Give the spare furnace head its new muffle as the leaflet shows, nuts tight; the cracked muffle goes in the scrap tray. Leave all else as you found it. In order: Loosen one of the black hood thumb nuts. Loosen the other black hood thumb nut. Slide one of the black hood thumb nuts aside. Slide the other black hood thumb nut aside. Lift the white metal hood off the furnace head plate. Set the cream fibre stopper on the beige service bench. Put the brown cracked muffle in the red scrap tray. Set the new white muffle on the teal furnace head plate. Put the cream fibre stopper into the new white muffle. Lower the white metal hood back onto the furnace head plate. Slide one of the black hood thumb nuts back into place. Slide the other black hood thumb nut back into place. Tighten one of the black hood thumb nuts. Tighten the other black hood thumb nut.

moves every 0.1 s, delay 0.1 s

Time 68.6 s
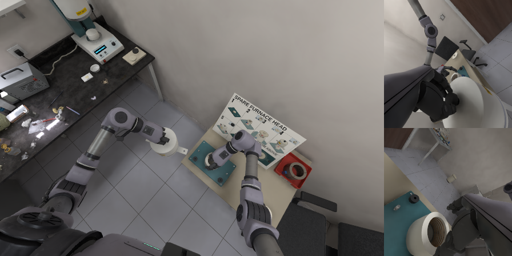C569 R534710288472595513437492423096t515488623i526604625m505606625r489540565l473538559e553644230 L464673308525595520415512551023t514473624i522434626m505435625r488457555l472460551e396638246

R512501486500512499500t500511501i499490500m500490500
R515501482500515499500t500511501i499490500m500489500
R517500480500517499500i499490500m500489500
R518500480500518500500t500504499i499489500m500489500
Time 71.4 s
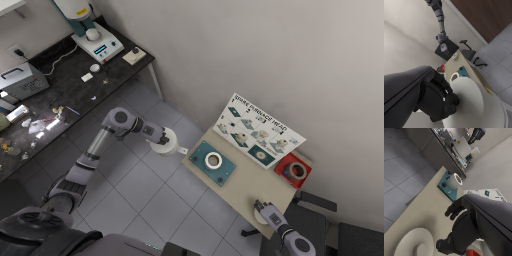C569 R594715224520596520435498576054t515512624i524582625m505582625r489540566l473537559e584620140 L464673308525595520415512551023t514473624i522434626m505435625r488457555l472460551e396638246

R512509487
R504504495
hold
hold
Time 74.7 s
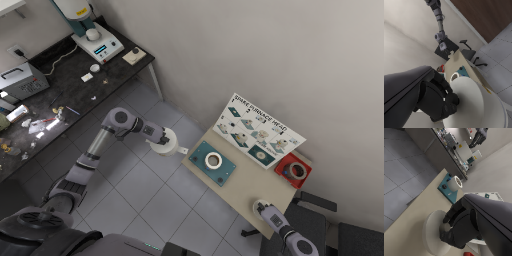C569 R590711227521596521431499572016t515530624i522560625m505562625r489540559l473538554e587618139 L464673308525595520415512551023t515473624i522434626m505435625r488457555l472460551e396638246

R465493538500497501500
R466493538500497501500r500501499l500501499
R465493538500497501500
R465495538500497501500
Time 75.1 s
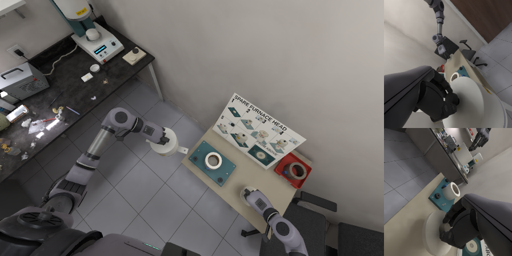C569 R577708241521595522429500570016t515529624i522560625m505561625r488541557l473539552e579629147 L464673308525595520415512551023t515473624i522434626m505435625r488457555l472460551e396638246

R465497538500497501500r500501499l500501499
R465498537500497501500
R466499536500497501500
R466500537 Lt504460482
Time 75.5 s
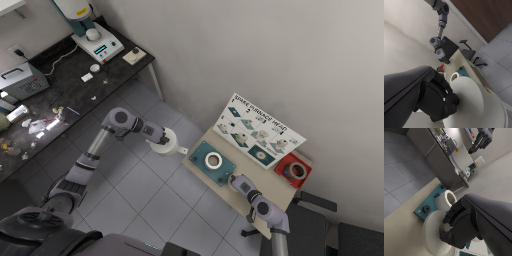C569 R559706260519595523425499566016t515529624i522560625m505561625r488542556l472540551e564642159 L464673308525595520415512551023t515473624i522434626m505435625r488457555l472460551e396638246

R466501537500498500500
R465501538500497500500
R466501536500497500500
R470500531500497501500
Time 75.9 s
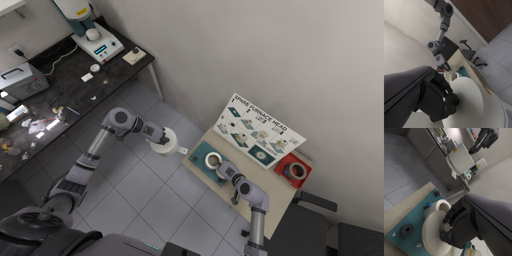C569 R544707276518596523423500564016t515529624i522560625m505561625r488543555l472540551e546649175 L464673308525595520415512551023t514473624i522434626m505435625r488457555l472460551e396638246

R476500525500498501500
R486499515
R494499507
R498500502
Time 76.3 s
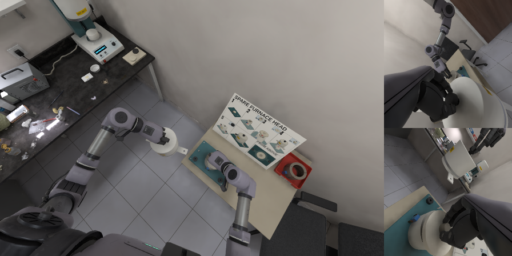C569 R533707287517596523421499561016t515529624i522560625m505561625r488543555l472540551e536651186 L464673308525595520415512551023t514473624i522434626m505435625r488457555l472460551e396638246

hold
hold
R499504501
R498509501
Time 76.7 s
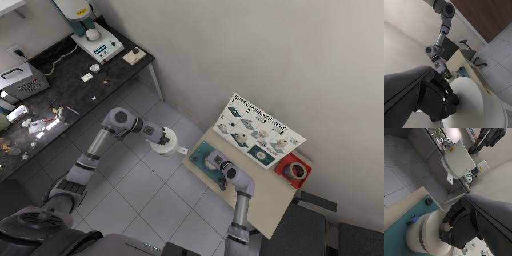C569 R533707288517596523421499561016t515529624i522560625m505561625r488543555l472540551e536651186 L464673308525595520415512551023t514473624i522434626m505435625r488457555l472460551e396638246

R498509501 Lt506460482
R499507501
R500504501
R500502500
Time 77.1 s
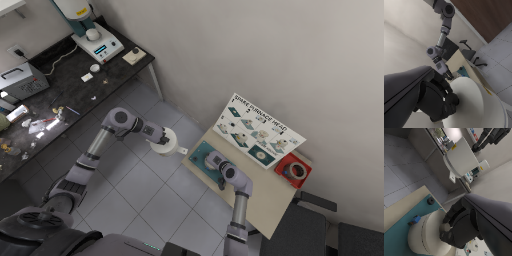C569 R532711288517596523421499561016t515529624i522560625m505561625r488543555l472540551e535651187 L464673308525595520415512551023t514473624i522434626m505435625r488457555l472460551e396638246

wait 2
R500501500t500509498i500496499m500495499
Rt499500500i500499500m500499500
Rt500499500i500501500m500501500
Lt507460482
R500500500t501500500i500501500m500501500
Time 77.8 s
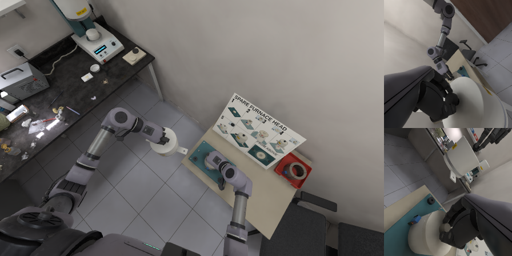C569 R532711288517596524421499561019t515528625i522561626m505562626r488543555l472540551e535651187 L464673308525595520415512551023t514473624i522434626m505435625r488457555l472460551e396638246

R500498500t500499500i500502500m500501500
R500492500t500495500i501506500m500505500r500500501
R500486501t500492500i501510500m500509500r500498505l500499504
R500482501t500490500i501512500m500511500r500499505l501497505
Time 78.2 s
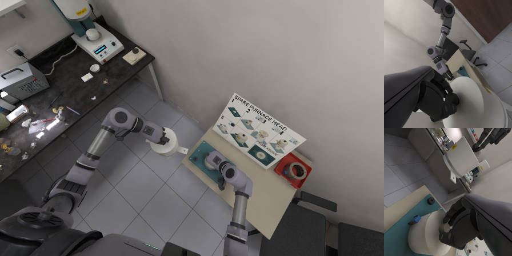C569 R532711288517596523421499561021t515527625i522562626m505564626r488543555l472540551e535651187 L464673308525595520415512551023t515473624i522434626m505435625r488457555l472460551e396638246

R500482500t500494500r500499505l501498506
R500487500t500498500r500499506l500499505
R500494500l500500504
Rr500499504
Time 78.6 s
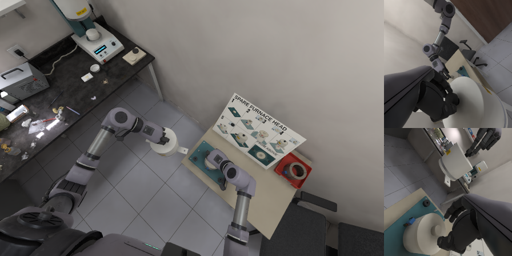C569 R532703288517596524421499561042t515518625i523575626m505575626r489541562l473538557e535650186 L464673308525595520415512551023t515473624i522434626m505435625r488457555l472460551e396638246

hold
hold
hold
B500501496
B502505484
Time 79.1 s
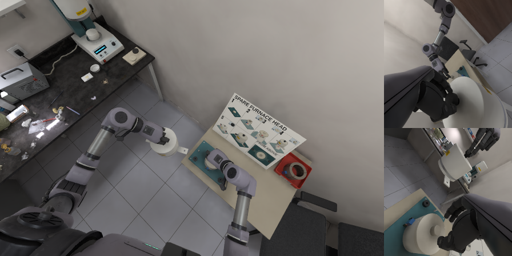C569 R532702288517596523421499561042t515518625i523575626m505575626r489540566l473538559e535650186 L464673308525595520415512551023t515473624i522434626m505435625r488457555l472460551e396638246

B504510468
B506514452
B507517441
B508519435
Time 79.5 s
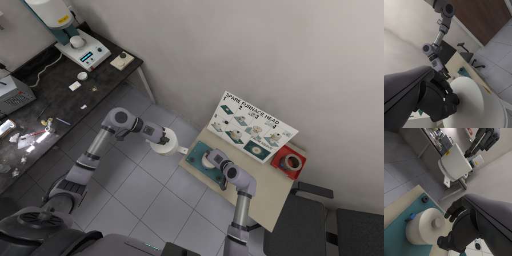C569 R532702288517596523421499561042t515518625i523575626m505575626r489540566l473538559e536650187 L464673308525595520415512551023t515473624i522434626m505435625r488457555l472460551e396638243

B508519434
B508518437
B507516443
B505513456
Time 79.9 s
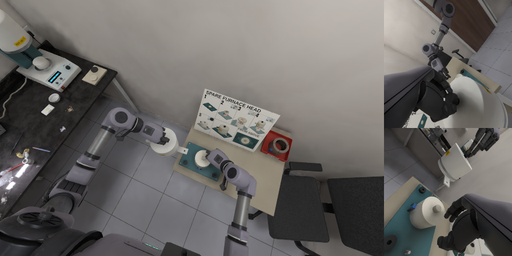C569 R532702288517596523421499561042t515518625i523575626m505575626r489540566l473538559e536651187 L464673308525595520415512551023t515473624i522434626m505435625r488457555l472460551e396638243

B503509471
B501503488
hold
hold
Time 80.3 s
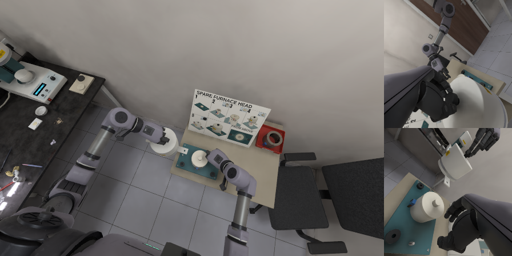C569 R532702288517596523421499561042t515518625i523575626m505575626r489540566l473538559e535651186 L464673308525595520415512551023t515473624i522434626m505435625r488457555l472460551e396638246

hold
hold
hold
R503500496498501502500 L506499498
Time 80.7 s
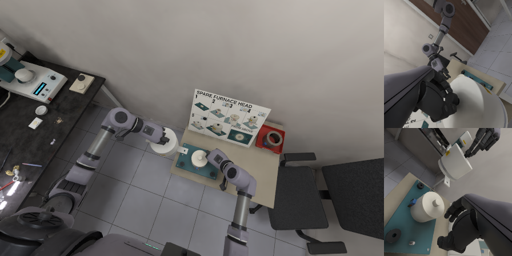C569 R532702288517596523421499561042t515518625i523575626m505575626r489540566l473538559e535650186 L464673308525595520415512551023t515473624i522434626m505435625r488457555l472460551e396638246

R506501491495503505500 L514498495
R510502486493504507500 L524498492
R512502482491505509500 L530498490
R514503479489506511500 L536498487
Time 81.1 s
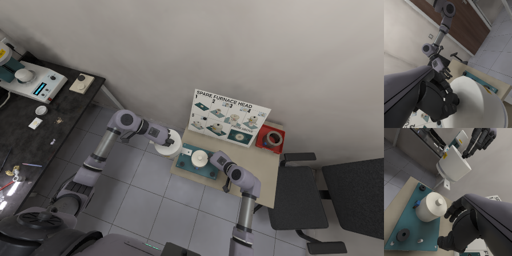C569 R535703283510598515424498565042t515518625i523575626m505575626r489540566l473538559e539651185 L472672305525595520415512551023t515473624i522434626m505435625r488457555l472460551e401641245

R515503478489507511500 L539498486500500501500
R514503479489507511500 L538498487
R513504478488507512500 L539497487
R514504480489507511500 L539498486
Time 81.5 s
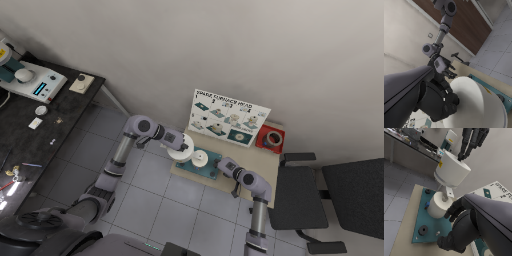C569 R540704273494600498432498573042t515518625i523575626m505575626r489540566l473538559e551650181 L488672299524595520415511551023t515473624i522434626m505435625r488457555l472460551e418648241

R514505481491509510500 L538498486
R512507484492512509500 L538499486
R510508488494514507500 L538500487
R507508494496515505500 L528509490
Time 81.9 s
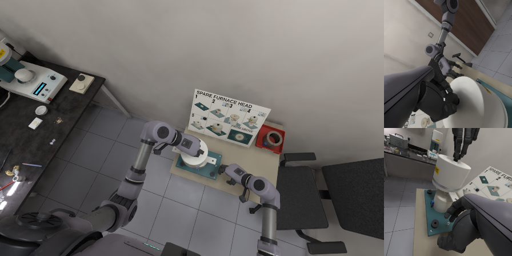C569 R545707265478597486444499583042t515518625i523575626m505575626r489540566l473538559e560648177 L506672293524595520415511551023t515473624i522434626m505435625r488457555l472460551e438651234

R505509497497516503500 L517520494501500500500t505460481
R503508499499516502500 L507526497
R503508501500517501500 L502527499
R502508502500517500500 L499526500500500500500
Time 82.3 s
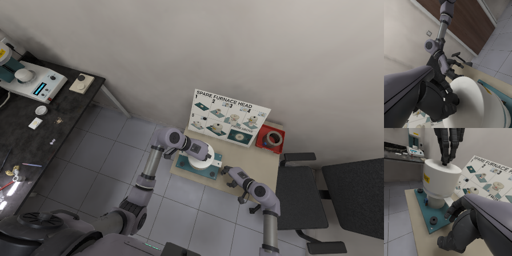C569 R547710264470595489466500594042t515518625i523575626m505575626r489540566l473538559e561647172 L513682291524595521415511551023t515473624i522434626m505435625r488457555l472460551e447651228

R501508503500517499500 L499524500
R501507503501514499500 L500518500
R502506502501510500500 L500512500
R501505501500506500500 L500507501
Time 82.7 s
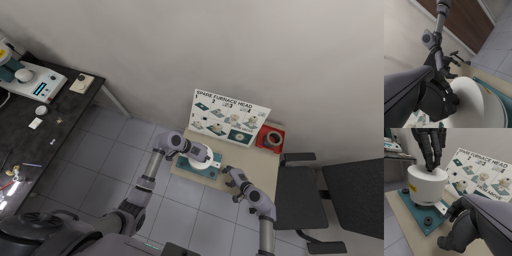C569 R548713265469595496487500599042t515518625i523575626m505575626r489540566l473538559e558646168 L512691291524595520415511551023t515473624i522434626m505435625r488457555l472460551e446651227

R500504501500503499500 L500504500
L500502500
R500501500500500500500 L500501500
L500500500
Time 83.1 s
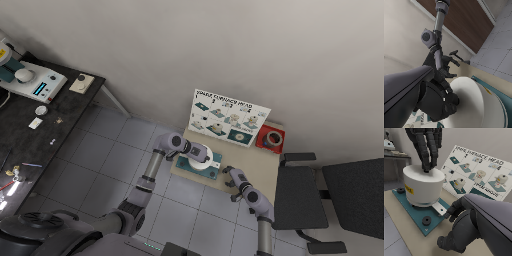C569 R548715265469595498493500600042t515518625i523575626m505575626r489540566l473538559e556646167 L512694291524595520415510551023t515473624i522434626m505435625r488457555l472460551e446651227

hold
hold
L499500500
L499501501499501500500
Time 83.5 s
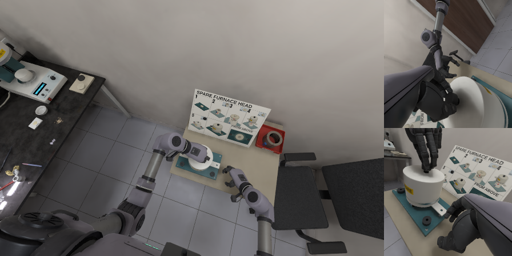C569 R548715265469595498493500600042t515518625i523575626m505575626r489540566l473538559e556646167 L512694291524595520415510551023t515473624i522434626m505435625r488457555l472460551e446651227

L499502501
L499503501
L500504500
L500504500
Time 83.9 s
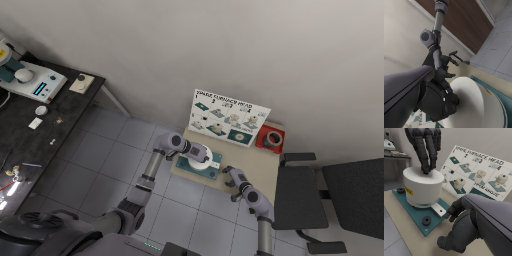C569 R548715265469595498493500600042t515518625i523575626m505575626r489540566l473538559e556646167 L512696291524595519415511552023t515473624i522434626m505435625r488457555l472460551e445651228

L500503500
L499503500
hold
hold
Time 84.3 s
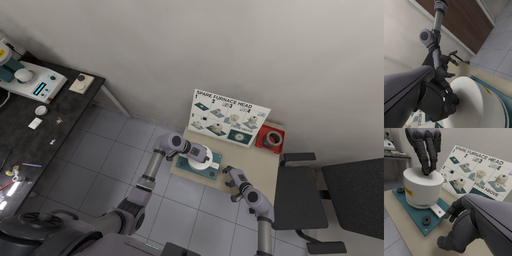C569 R548715265469595498493500600042t515518625i523575626m505575626r489540566l473538559e556646167 L512697291524595519415511551023t514472624i522434626m505434625r488457555l472460551e446651228

L498499500
L498497500
L498495500
L499493501
L500494500
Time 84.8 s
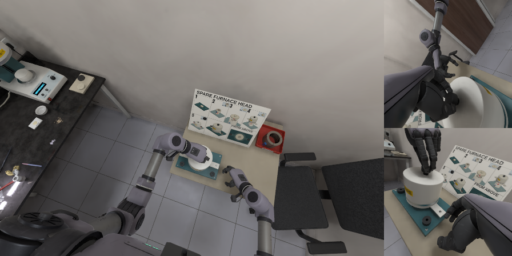C569 R548715265469595498493500600042t515518625i523575626m505575626r489540566l473538559e556646167 L512696291524595519415511551023t514472624i522434626m505435625r488457555l472460551e445651228

L500496500
hold
hold
L501499501499498499500
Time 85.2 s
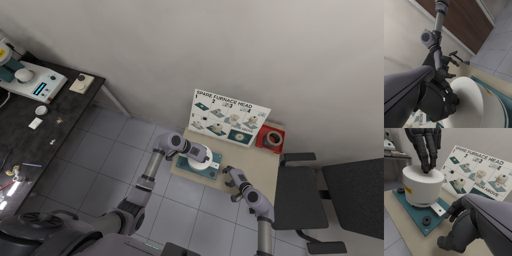C569 R548715265469595498493500600042t515518625i523575626m505575626r489540566l473538559e556646167 L512695291524595519415511551023t514472624i522434626m505435625r488457555l472460551e445651228

hold
L500501500499499499500
L500503500
L500504500
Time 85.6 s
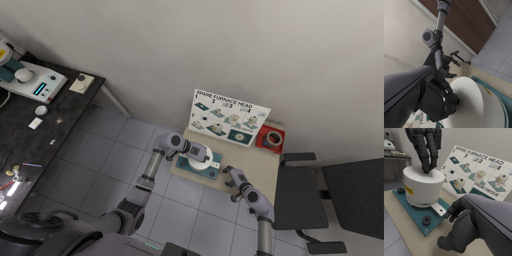C569 R548715265469595498493500600042t515518625i523575626m505575626r489540566l473538559e556646167 L512695291525595519414512550023t514472624i522434626m505435625r488457555l472460551e445651228

L500504500
L500502500
L500500500
hold
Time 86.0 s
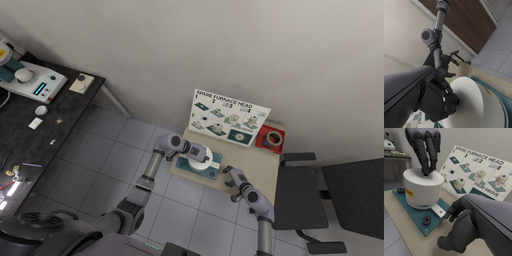C569 R548715265469595498493500600042t515518625i523575626m505575626r489540566l473538559e556646167 L512697291525595518414513549023t514472624i522434626m505435625r488457555l472460551e445651228

L500499500
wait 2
L500503500
L500506500
L500508500
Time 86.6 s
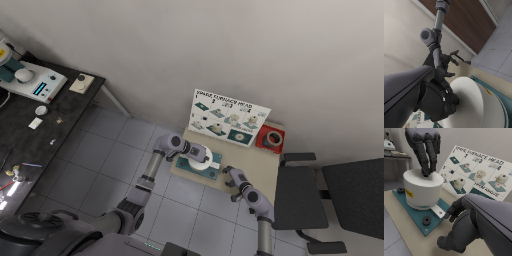C569 R548715265469595498493500600042t515518625i523575626m505575626r489540566l473538559e556646167 L512698291525595518414513549023t514472624i522434626m505435625r488457555l472460551e445651228

L500507501t507461482
L500505501
hold
L500500500
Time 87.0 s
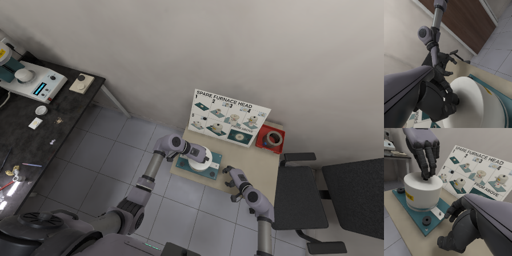C569 R548715265469595498493500600042t515518625i523575626m505575626r489540566l473538559e556646167 L512701291525595518414513550023t515472624i522434626m505435625r488457555l472460551e445651229

L500500500500499500500
hold
hold
R500501500 L500501500t503479493i499513496m500510496
Lt501500500i500501500m500501500
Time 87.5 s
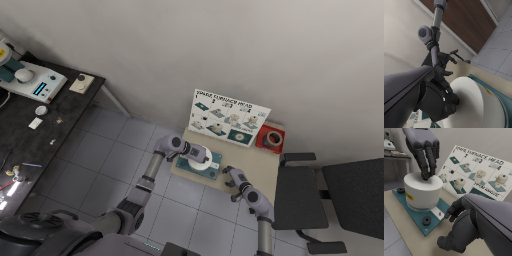C569 R548715265469595498493500600042t515518625i523575626m505575626r489540566l473538559e556646167 L512701291525595519414513549023t514472624i522434626m505435625r488457555l472460551e445651228

Lt500501500i500499500m500499500
R500499500
L499500501t500500499i500499500m500499500
R500499500 L499498501i500499500m500499500
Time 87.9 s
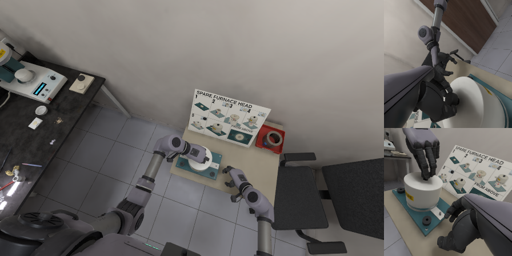C569 R548715265469595498493500600042t515518625i523575626m505575626r489540566l473538559e556646167 L512702291525595519414513549028t514475624i522432626m505433625r488457555l472460551e445651228

R499500501500501500500 L500490500t500504500i500496500m500495500
L499483500499499500500t500507500i501493499m500491499r500502505l500501504
R498501500500501500500 L493484499496494499500t500508501i501492499m500491500r500503506l501503505
R497501500500501500500 L486489498494489498500i500496499m500495500r500501506l501502506
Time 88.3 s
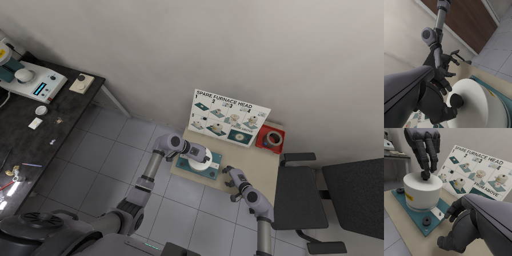C569 R548715265469595498493500600042t515518625i523575626m505575626r489540566l473538559e556647167 L512697291525595518413513548035t514478624i523428626m505428625r488457556l472460551e445651228

R496501500500502500500 L482496497492486498500t501502500i500499500m500500501r500501505l500501505
R497501501500502500500 L482501498491485498500m500501500r500501505
R497501501500502500500 L482504498491485498500l500500502
R496501501500502500500 L482504498492485498500l500500501
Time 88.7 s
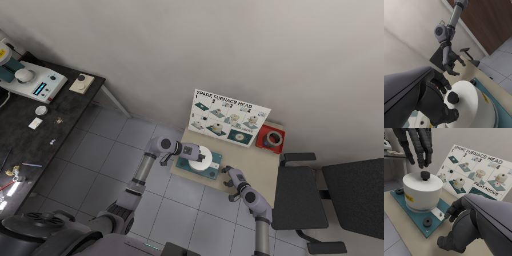C569 R547716266469595499496500600042t515518625i523575626m505575626r489540566l473538559e554647167 L504695290525596511406521525044t515482624i523424625m505424625r489460565l473462558e436651225

R495501501500502500500 L481504497492485498500
R495501501500503500500 L482505497492485498500
R495501501500503500500 L482505498492485499500
R494501501500503500500 L482505497491484499500
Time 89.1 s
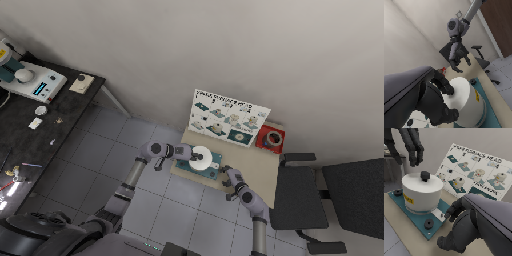C569 R544716266469595500500500600042t515518625i523575626m505575626r489540566l473538559e552647167 L496697288526597505403526500043t515482624i523424625m505424625r489460566l473462559e427650220

R494501502500503500500 L483506498492484499500
R493502502500503500500 L485507498493485499500
R494502502500504500500 L487508498492485499500
R494502501500504500500 L488509499492484500500
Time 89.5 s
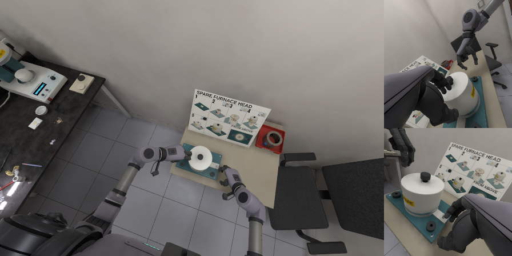C569 R542717267469595501505500600042t515518625i523575626m505575626r489540566l473538559e549647167 L489700287527596498407525474043t515482624i523424625m505424625r489460566l473462559e419648216

R493501501500504500500 L490510499493484500500
R494501501500503499500 L491511499493484500500
R495502501500503500500 L492511499493484501500
R495501502500503500500 L493512499494484502500
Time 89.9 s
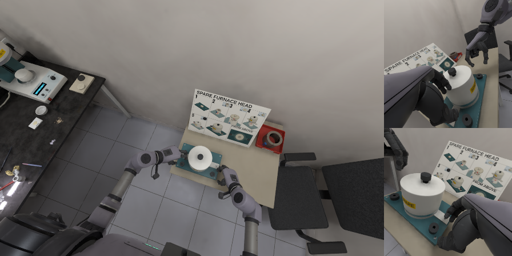C569 R539717267469595503510500599042t515518625i523575626m505575626r489540566l473538559e545647166 L485704287528596493417521449043t515482624i523424625m505424625r489460566l473462559e415646212

R495501501500502500500 L494513500494484502500
R496501501500502500500 L495514500494484501500
R497501501500502500500 L496514500493484501500
R497501500500502500500 L496514500493484502500
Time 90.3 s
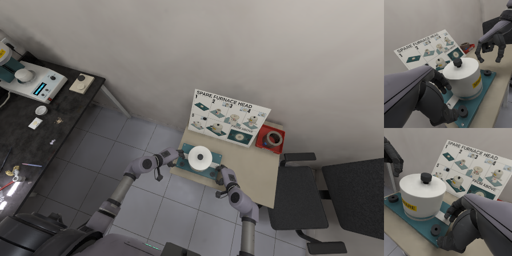C569 R537718268469595504514500599042t515518625i523575626m505575626r489540566l473538559e542647167 L482710287528596491429514431043t515482624i523424625m505424625r489460566l473462559e415646208

R497501501 L496514500494485502500
R497500501500501500500 L496514500494485502500
R498500501500501500500 L497512500495487502500
R499501500500501500500 L498508500496491502500
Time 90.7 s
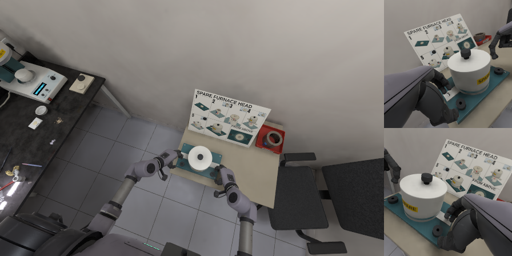C569 R536718268469595505516500599042t515518625i523575626m505575626r489540566l473538559e540647167 L480716286528595488448505415043t515482624i523424625m505424625r489460566l473462559e417646207

R499501500 L499505500497494501500
hold
hold
L500500500
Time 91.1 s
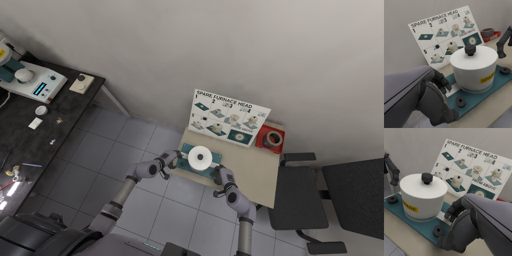C569 R535719268469595505517500599042t515518625i523575626m505575626r489540566l473538559e540647167 L480718286528595486456500410043t515482624i523424625m505424625r489460566l473462559e417646206

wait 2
R497505502 L505505499
R494511504 L510511499
R494517506 L513516499
R494520505 L513519499
